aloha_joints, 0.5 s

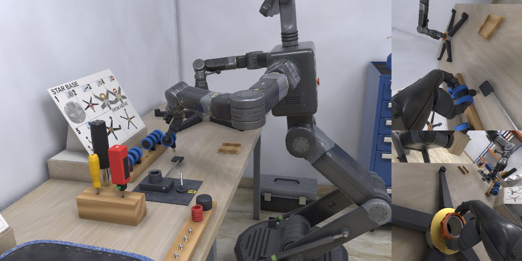R joints 83 55 -82 68 120 -91 -99, 488 -338 71, 0 0 -100, -36 93 0, 67, tips 15 7 124, 24 90 125, 7 88 125, -10 40 61, -21 40 55. L joints 63 81 -60 117 104 -49 -68, 446 290 129, 45 3 -89, -6 100 0, 41, tips 16 -19 124, 24 -74 125, 6 -74 125, -10 -43 56, -22 -42 51. Torso joints 224. Base. Camera -66 1529 591, 30 -90 -32, -95 -30 -4
[1.102, 1.416, -1.039, 2.043, 1.811, -0.858, -1.189, 0.42, 0.016, -0.019, 0.124, 0.024, -0.074, 0.125, 0.006, -0.074, 0.125, -0.010, -0.043, 0.056, -0.022, -0.042, 0.051, 1.450, 0.955, -1.429, 1.191, 2.102, -1.583, -1.733, 0.70, 0.015, 0.007, 0.124, 0.024, 0.090, 0.125, 0.007, 0.088, 0.125, -0.010, 0.040, 0.061, -0.021, 0.040, 0.055, 0.224, 0.000, 0.000, 0.000]

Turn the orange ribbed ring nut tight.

[1.102, 1.415, -1.039, 2.042, 1.811, -0.858, -1.188, 0.27, 0.021, -0.057, 0.111, 0.022, -0.053, 0.119, 0.005, -0.056, 0.118, -0.010, -0.043, 0.055, -0.021, -0.041, 0.051, 1.434, 1.245, -1.489, 1.622, 1.947, -0.937, -0.831, 0.54, 0.016, 0.029, 0.122, 0.023, 0.079, 0.125, 0.006, 0.077, 0.124, -0.010, 0.041, 0.057, -0.021, 0.040, 0.052, 0.224, 0.000, 0.000, 0.000]
